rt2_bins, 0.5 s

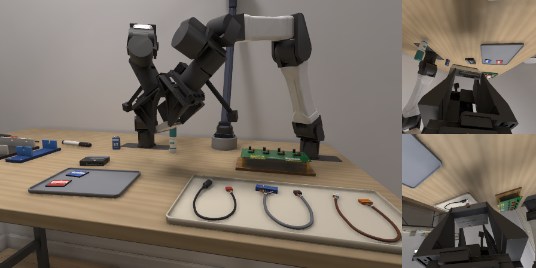R 319 -142 124, 16 53 -84, -96 28 -1, 69. L 341 -84 147, -18 -68 -71, 97 -26 1, 54. Camera 938 99 235, -96 -20 -19, -20 98 1

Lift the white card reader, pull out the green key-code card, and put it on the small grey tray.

0 128 128 128 128 128 128 54 129 127 127 127 127 128 144
